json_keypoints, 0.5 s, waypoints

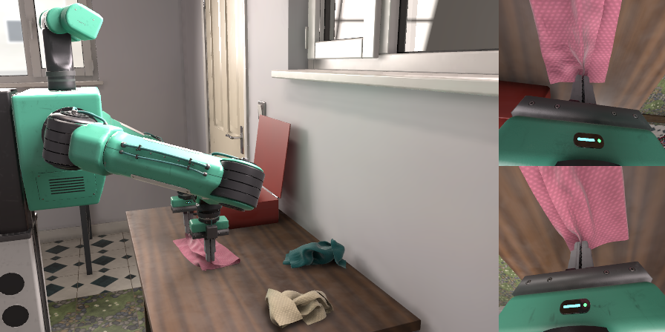R 426 -99 34, 0 1 -100, 100 -4 0, 2. L 409 133 41, 0 -1 -100, -100 4 0, 2. Base. Camera 130 -1332 618, 32 92 -23, 94 -33 -2
{"right": {"points": [426.5, -100.2, 154.3, 414.8, -98.9, 34.4, 437.3, -99.7, 34.3]}, "left": {"points": [409.1, 133.9, 161.2, 397.9, 133.1, 41.2, 420.2, 132.2, 41.2]}, "base": [0.0, 0.0, 0.000]}

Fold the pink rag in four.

{"right": {"points": [456.2, -107.5, 200.8, 444.9, -102.2, 81.0, 464.8, -102.9, 80.8]}, "left": {"points": [443.2, 134.9, 203.3, 429.2, 130.4, 83.6, 452.9, 129.9, 83.2]}, "base": [-0.2, 0.2, 0.000]}
